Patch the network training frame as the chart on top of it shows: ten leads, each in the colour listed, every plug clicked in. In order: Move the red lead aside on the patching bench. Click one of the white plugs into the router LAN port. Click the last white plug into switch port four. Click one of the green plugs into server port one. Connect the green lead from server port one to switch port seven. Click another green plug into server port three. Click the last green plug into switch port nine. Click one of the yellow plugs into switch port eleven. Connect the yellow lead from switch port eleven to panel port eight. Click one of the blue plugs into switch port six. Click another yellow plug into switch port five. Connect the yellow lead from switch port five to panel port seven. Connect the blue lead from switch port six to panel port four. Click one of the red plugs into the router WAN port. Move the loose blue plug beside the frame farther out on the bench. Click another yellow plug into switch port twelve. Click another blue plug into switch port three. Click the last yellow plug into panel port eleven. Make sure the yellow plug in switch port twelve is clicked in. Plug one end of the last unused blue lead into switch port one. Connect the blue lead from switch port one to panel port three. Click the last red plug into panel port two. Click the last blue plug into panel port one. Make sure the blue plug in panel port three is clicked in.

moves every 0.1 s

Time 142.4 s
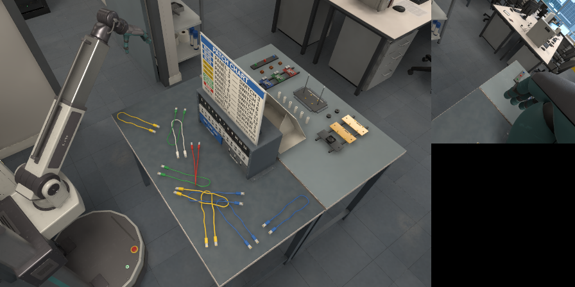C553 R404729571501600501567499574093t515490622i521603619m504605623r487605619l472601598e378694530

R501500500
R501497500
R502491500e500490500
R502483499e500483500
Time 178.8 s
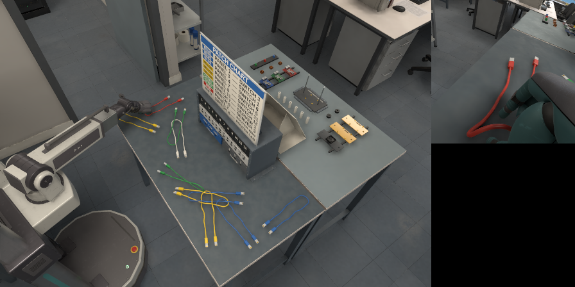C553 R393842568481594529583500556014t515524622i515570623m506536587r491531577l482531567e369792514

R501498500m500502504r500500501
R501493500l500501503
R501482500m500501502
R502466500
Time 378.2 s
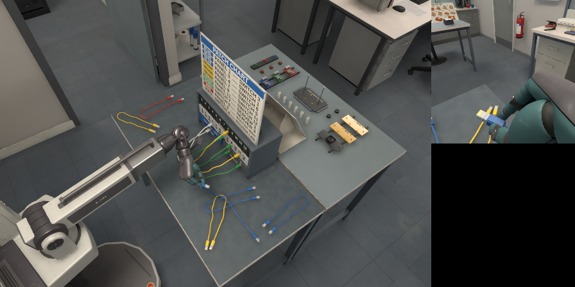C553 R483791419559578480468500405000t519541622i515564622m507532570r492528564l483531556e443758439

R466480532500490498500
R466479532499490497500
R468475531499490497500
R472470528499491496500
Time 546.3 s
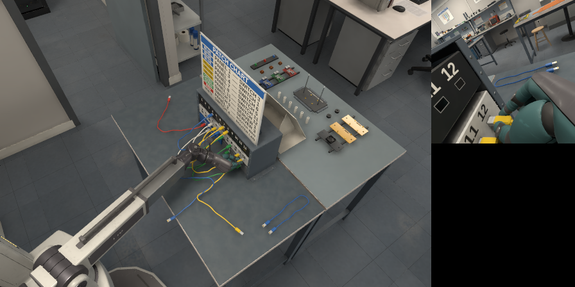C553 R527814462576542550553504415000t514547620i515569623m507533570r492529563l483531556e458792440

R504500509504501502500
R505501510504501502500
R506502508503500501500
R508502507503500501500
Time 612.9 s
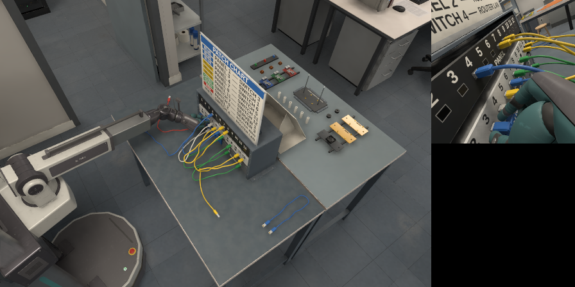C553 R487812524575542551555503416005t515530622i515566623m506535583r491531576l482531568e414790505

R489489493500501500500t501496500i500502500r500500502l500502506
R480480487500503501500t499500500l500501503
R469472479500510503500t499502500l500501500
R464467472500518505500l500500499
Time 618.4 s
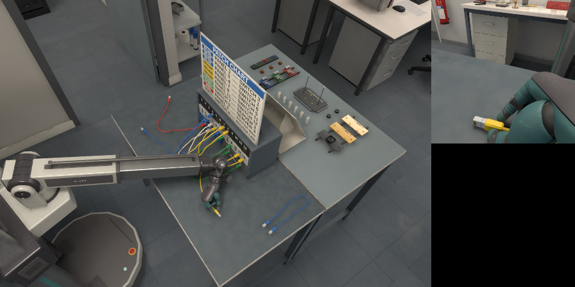C553 R500844409533583455418501442000t517535623i516562622m507536587r491531579l481532571e480800446

Rt498508499
Rt499508497i500503501r500500499
Rt500519491i501491498m500499497r500499496l501499497
Rt502528485i504477492m500498496l502499496
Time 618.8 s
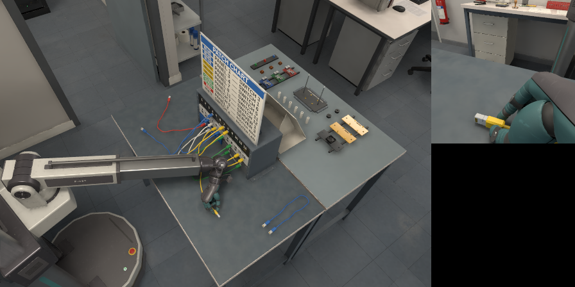C553 R500844409533583455418501442000t517540622i516563622m507536586r491531578l482532570e480800446

R500502500t502526485i505471488m500498496r500499496
R500503500t502528485i506469487m500498496r500499496l502500496
R500501500m500498496r500499496l502500496
R500497500m500498496r500499496l501499496
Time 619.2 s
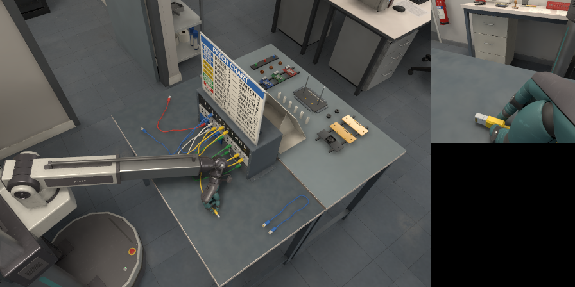C553 R500844408533583455418500442000t517540622i516561622m506534582r492530573l483531563e480801446

R500491501m500499496r500499496l501499496
R500485501t501522490i504478492m500499496r500499496l500499496
R500484501t499513495i502487496m500499496r500499496
R501486501i502487497m500499496r500499496l500500498
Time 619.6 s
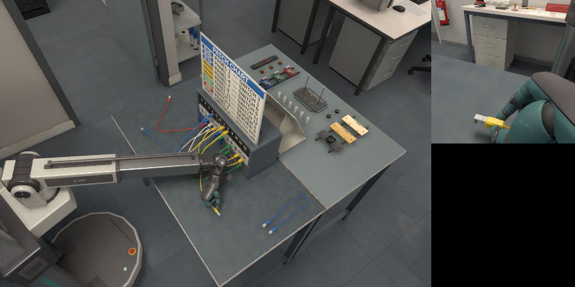C553 R499838408532583455418500442000t516540622i516561622m506533578r492528568l483530559e480796446

R501491501m500499496r500500496l501501498
Rt501514495m501499496
Rm501499496r500500497l500501499
Rt502515494i501489497m500499496r500500497
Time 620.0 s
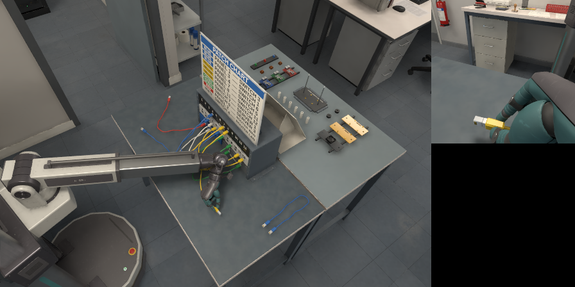C553 R500837408532583455418500442000t515538623i517560622m507532573r492528565l483531557e480794446

hold
R501496501500495500500t503516494m500500497r500501498
R503490502501486501500
R505487502502480501500
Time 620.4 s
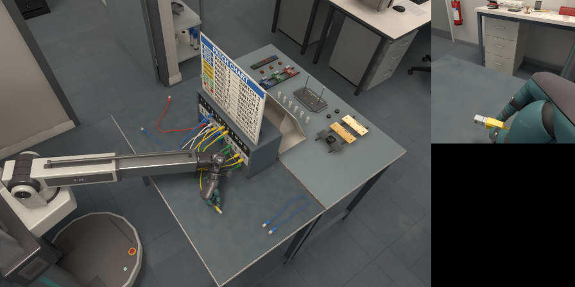C553 R501834409537584460427500432000t516539623i516560622m507532570r492529564l483531556e477792446

R505488502501479500500
R504492503501483500500t502519492i502486496
Rt503522490i503483494
R501499501500498500500t502520491i502485495
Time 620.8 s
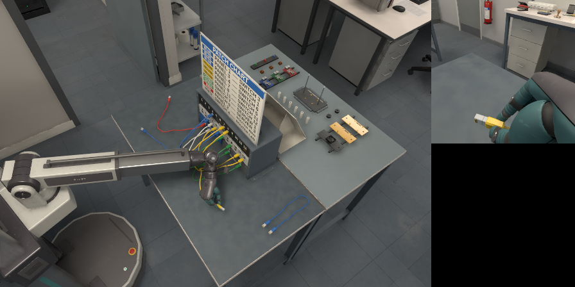C553 R502832410544584469442501419000t516539623i516560622m507532570r492529564l483531556e470788445

Rt502515494i502489497
Ri502488497
hold
Rt502513495
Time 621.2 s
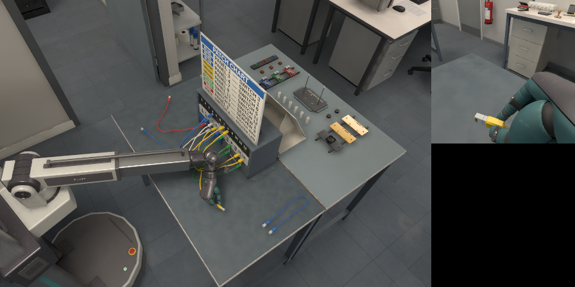C553 R503831410544584469442501419000t517540622i516561622m507532570r492529564l483531556e469788445

R499500500
hold
hold
hold
B501496500
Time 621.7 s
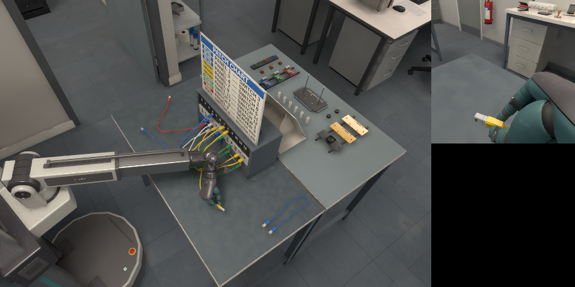C553 R502832410544584469442501419000t517539623i516561622m507532570r492529564l483531556e469788445

B504485500
B507470500
R504503499 B510458500
B512452500
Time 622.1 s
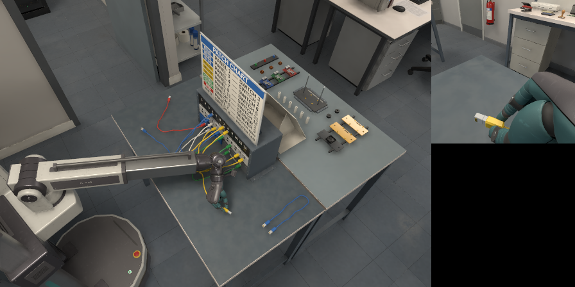C553 R513831404544584469442501419000t517539623i516561622m507532570r492529564l483531556e480789439

B512452500
B510458500
B507470500
B503485500
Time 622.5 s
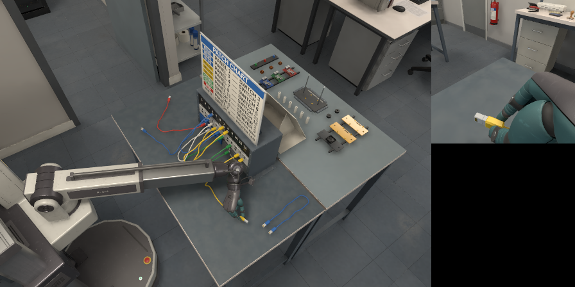C553 R530832395544585469442501419000t517539623i516561622m507532570r492529564l483531556e496788431

hold
hold
hold
hold
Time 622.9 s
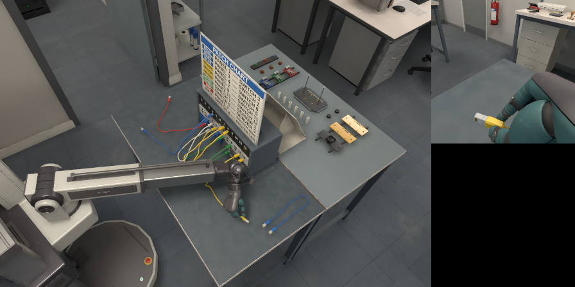C553 R530831395544584469442501419000t517539623i516561622m507532570r492529564l483531556e497788430

hold
hold
hold
hold
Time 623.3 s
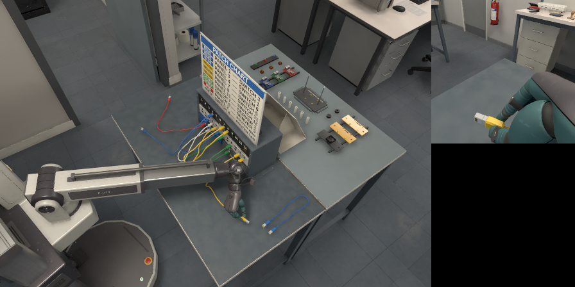C553 R530832395544584469442501419000t517539623i516561622m507532570r492529564l483531556e497789430

hold
hold
hold
R502524503500491500500
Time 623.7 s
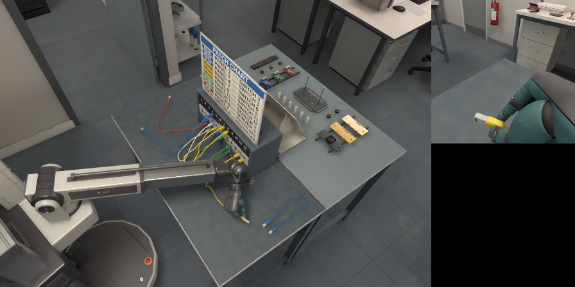C553 R530833395545584470443501418000t517539623i516561622m507532570r492529564l483531556e497789430

R504544506499483501500
R503532505499487501500t501517493i502485496
Rt502520491i503481494
Rt502518492i503484495
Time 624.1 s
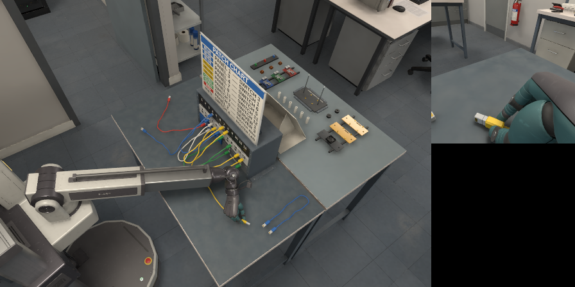C553 R531844396548584476456500410000t517539623i516560622m507532570r492529564l483531556e492799430

Rt501515494i502487496
R500500501t501514495i502488497
hold
Rt501513495
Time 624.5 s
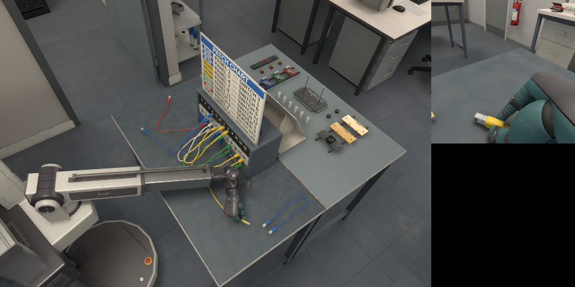C553 R531844396548584476456500410000t517539623i517561622m507532570r492529564l483531556e492799430

R501500500
hold
hold
hold
Rt500507497i500494498
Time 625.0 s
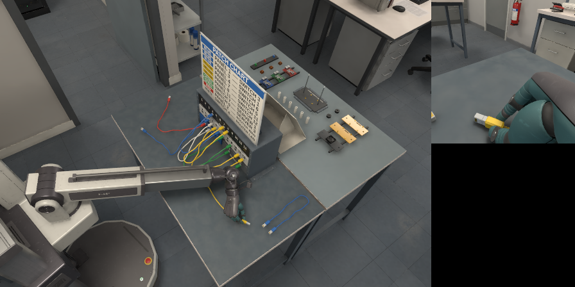C553 R531844396548584476456500410000t517539623i517560622m507532570r492529564l483531556e492799430

Rt500501500i500501500r500500499
Rt500499500r500499500
Rr499500500
Rt500498500i500499500r500501500
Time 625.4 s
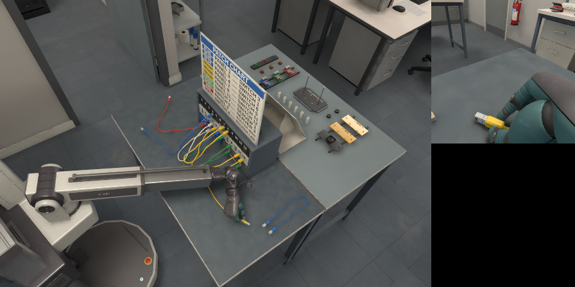C553 R531844396548584476456500410000t518538623i517563622m507532570r492528564l483531556e492799430

Rt500498500i500501500m500500501r500501500l500500501
Rt499494500i499504501m500500502r500500501
Rt498488499i499508501m500501507r500500503l500499505
Rt497487499i499506501m500501506r500499506l500500509
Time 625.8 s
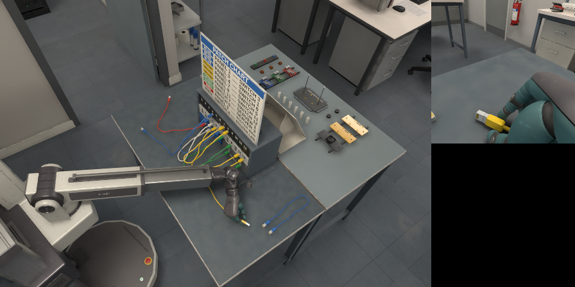C553 R531844396548584476456500410005t517530622i516568623m507533574r492529567l483531559e492799430

Rt497489498i499502500m499503511r499501509l500500506
Rt498493499l500501508
Rt498496499i500498500r499502505l500501506
Rt500502501m500501503l500501505
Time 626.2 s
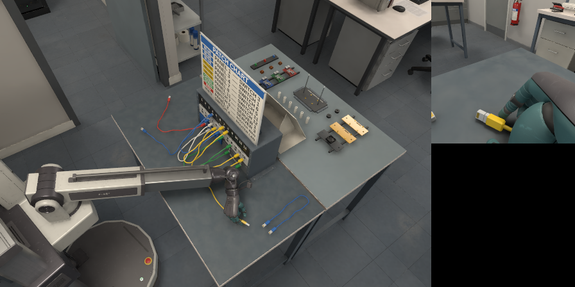C553 R531844396548584476456500410014t515522621i515569623m506535583r491530576l482531567e492799430

R500499501t500504501i500499500m500501503r500501502
R500498501t500505501l500501502
R500498501
R500492501t500502500m500500501
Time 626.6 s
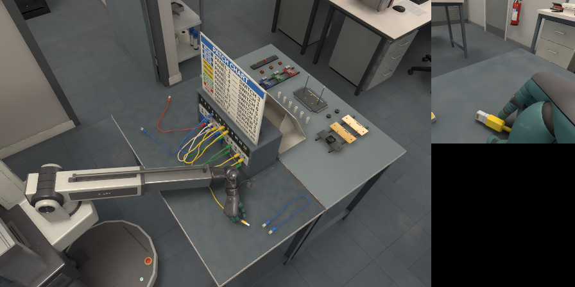C553 R531843396548584476456500410010t515527622i515568623m506536586r491531578l482532570e492799430

R500483501
R495480505500500499500
R486484514499501498500
R479487521498502498500
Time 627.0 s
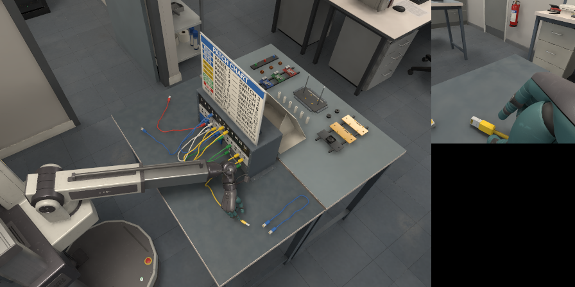C553 R527835400549583475455500411009t515527622i515568623m506536587r491531578l482532570e489793433

R478489523498503498500
R483492518499502498500
R492497509
hold
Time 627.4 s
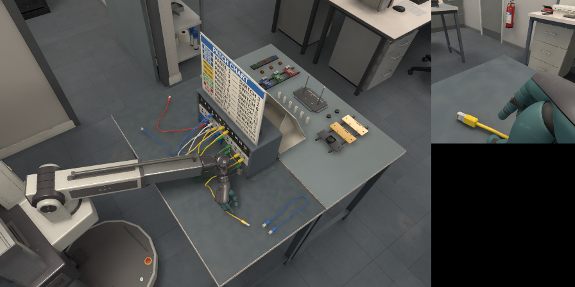C553 R521832406551582473453500412009t515527622i515568623m506536587r491531578l482532570e482790439

hold
R501500500
hold
R502501499500501500500
R508505493500503500500
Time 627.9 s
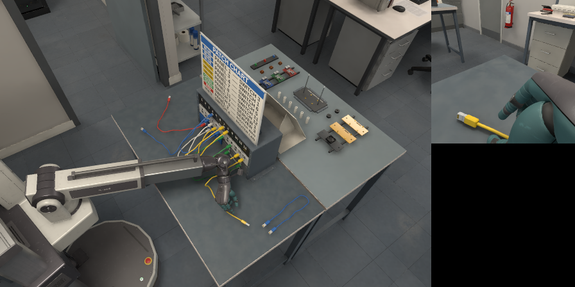C553 R522833406550582473452500412009t515527622i515568623m506536587r491531578l482532570e483791439

R516510487500505500500
R520513484500506500500
R519514484500505500500
R515517486500504500500
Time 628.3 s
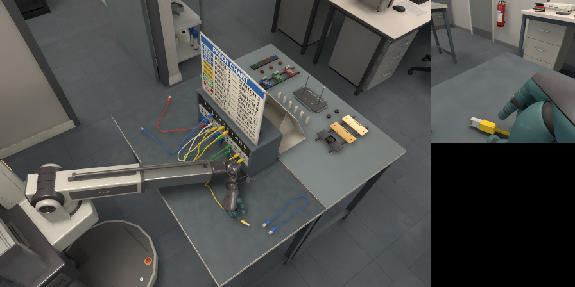C553 R530839398548582469445500416009t515527622i515568623m506536587r491531578l482532570e493795435

R511519491500503500500
R506515495
R502508499
hold
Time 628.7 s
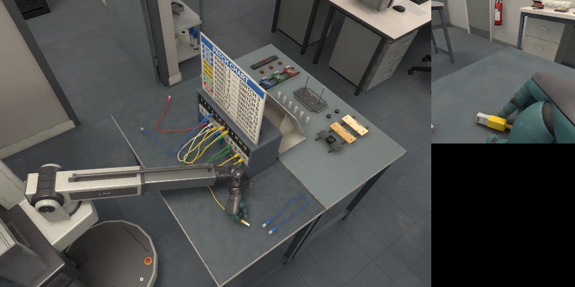C553 R532844396547582468444500417009t516528622i515568623m506536587r491531578l482532570e497801433

hold
hold
Rt499502500i501495499
Rt499504500i501494499
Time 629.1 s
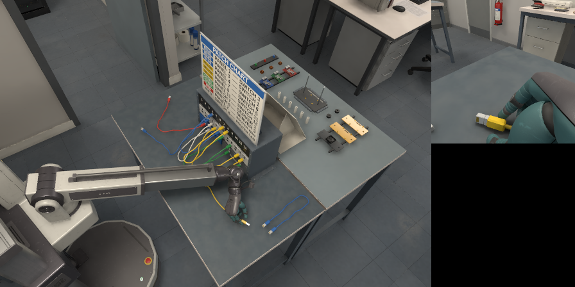C553 R532844396547582468444500417007t516528622i516565622m506536587r491531578l482532570e497801433

Ri500496499
Rt499504500i500501500
Rt499505500
Rt499505500i500503501
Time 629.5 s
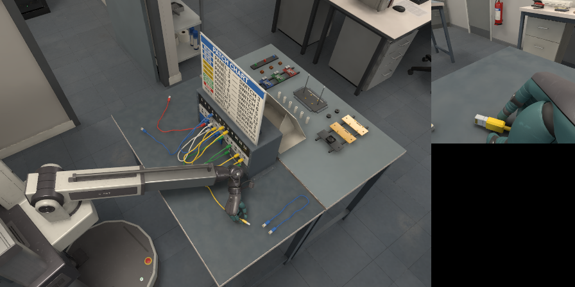C553 R532844397548582468444501417005t516530623i516564622m506536587r491531578l482532570e497801433

Rt499506500i499507501
Rt499507499
Rt499508499
hold
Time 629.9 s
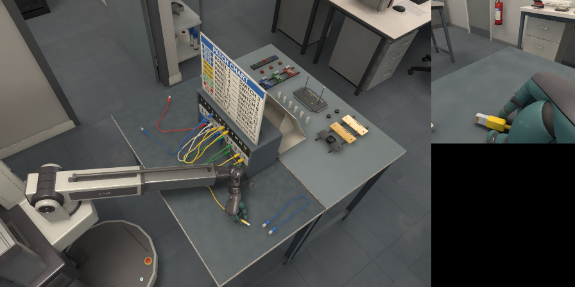C553 R532844397548582468444501417005t517533623i515570623m506536587r491531578l482532570e497801433

Rt498507499
Rt498506499
hold
Rt498506499
hold
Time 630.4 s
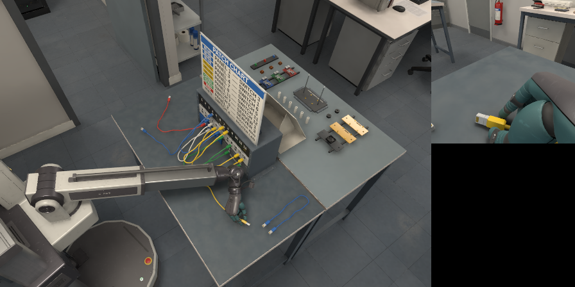C553 R532844396548582468444500417001t517537623i515570623m506536587r491531578l482532570e497801433

Rt498505499
Rt498505499
Rt498503498i501493499
Rt499513494i502483497m500499497r500499497l501500499
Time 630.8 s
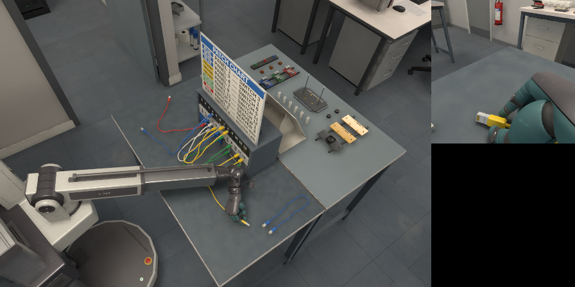C553 R532844396548582468444500417000t517540623i515569623m506536587r491531578l482532570e497801433

Rt501523488i504474493m500498496r500499496l501499496
Rt502525487i504475492m500498496r500499496l502499496
R500500500t501523488i503479493m500498496r500499496l502499496
R500498500t500514494i501488497m500498496r500499496l502500496
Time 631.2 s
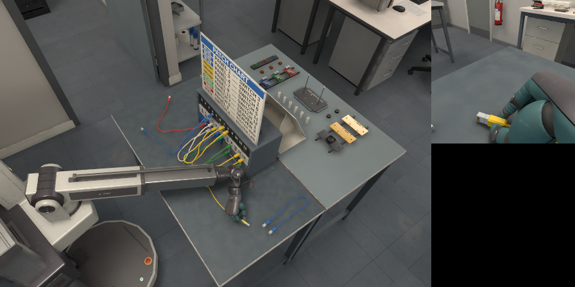C553 R532844396547582468444500417000t517542621i516563622m506535584r492530574l483531565e497801433

R500493501t500512495i502490498m501498496r500499496l501499496
R500486501m501498496r500499496l501499496
R500480501m501498496r500499496l500499496
R500479500t500514495i501487497m500499496r500499496
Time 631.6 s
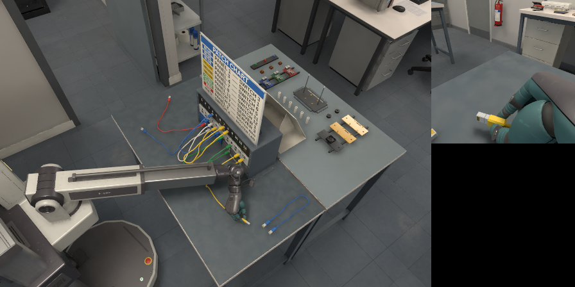C553 R532839396547582468444500417000t517542621i516563622m507534582r492529570l484530560e497796433

R501481500i501487497r500499496
R501487501t500515494m500499496r500500496l500501499
R500495501m500499496
R500499501
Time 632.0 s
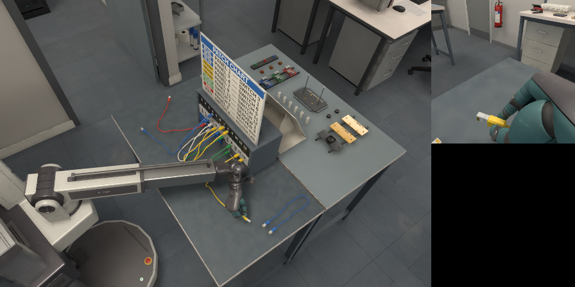C553 R532833396547582468444500417000t517541622i516562622m506534579r492528566l483531557e497791433

Rm500499496r500500497l501501500
Rt501516493m501499496
R497494504503499501500
R492483509511495502500m500499496r500501498
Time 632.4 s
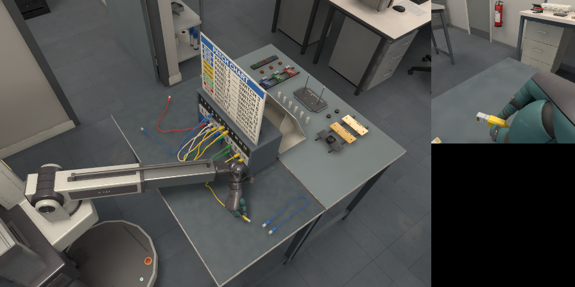C553 R532832397547583470444501417000t517541622i516562622m507533576r492528565l484531557e497790432

R488472513518492504500
R485466516522490505500t502517492i502487496m500499496
R484464519525489505500t502520490i503484495m500500496
R484464520526488506500t502522489i503479494
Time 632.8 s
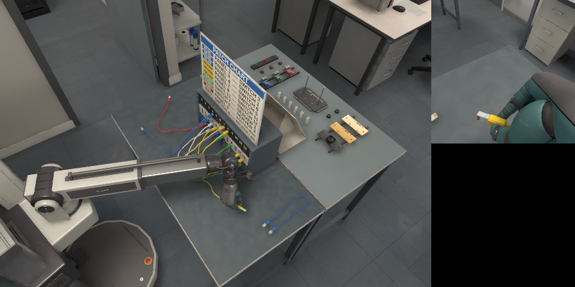C553 R525819405544590503455525414000t517542621i516564622m507533572r492529565l484531556e488768425

R484464519526488506500t503524487i504476492
R484464519526488506500t503526486i505472490
R485464520526488506500t504528484i506470489
R485465520526488506500
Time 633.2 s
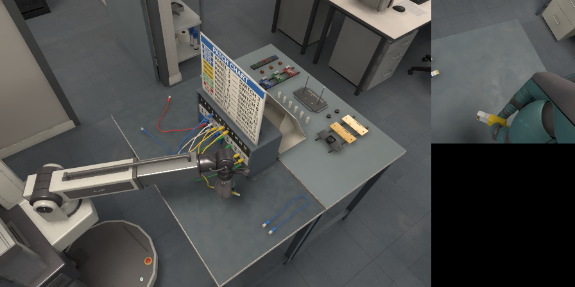C553 R518803415532584544467553422000t517543621i516563622m507533570r492529565l484531556e483750414

R486468522526488504500
R489474526526488502500
R493483532526488499500
R498493538526488495500
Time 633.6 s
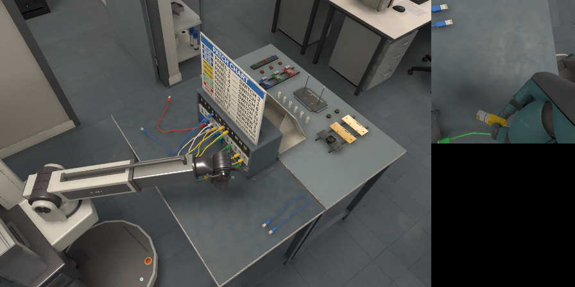C553 R512791427519562576478579442000t518543621i516563622m507533570r492529565l484531556e481743406

R501500542526489492500
R503503544526489491500
R504505545525489491500
R506507547525490491500
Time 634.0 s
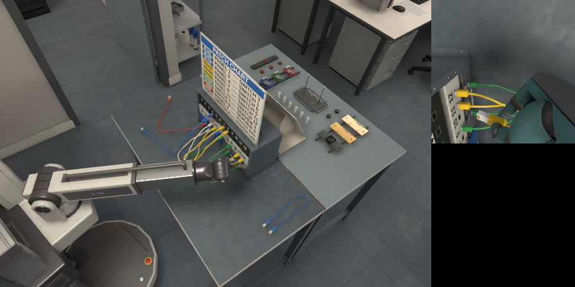C553 R513790447510527596496596473000t518543621i516563622m507533570r492529565l484531556e480753406

R511511543522492492500
R518516535515495495500
R517516523507497497500
R509509511503499499500
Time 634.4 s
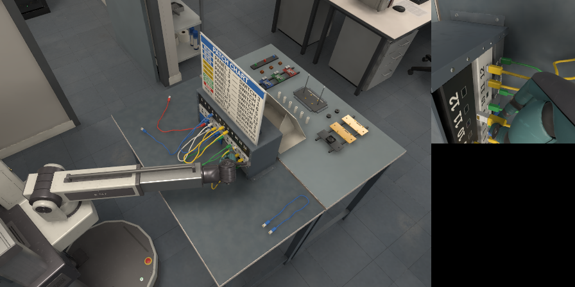C553 R518794462502504600506600496000t518543621i516563622m507533570r492529565l484531556e487766411

hold
Rt502521489i504478493
Rt500513494i502487497r500500498l500499500
R501501501
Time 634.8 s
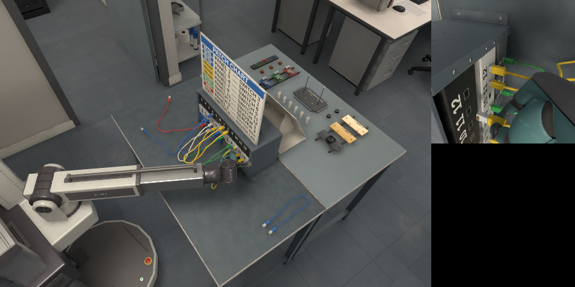C553 R519795462502503600506600497000t517542621i516563622m507533570r492529565l483531556e487767412

hold
R501501501t501514494
hold
hold
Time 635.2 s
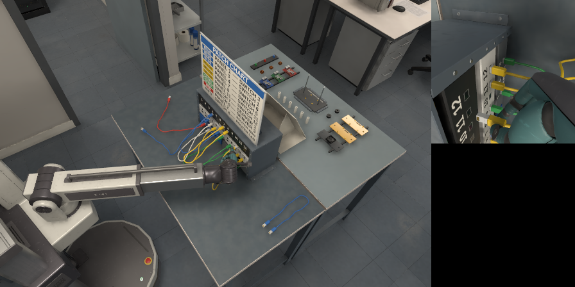C553 R519795462502503600506600497000t517542622i516563622m507533570r493529564l483531556e488767412

hold
hold
hold
R503500502499501500500
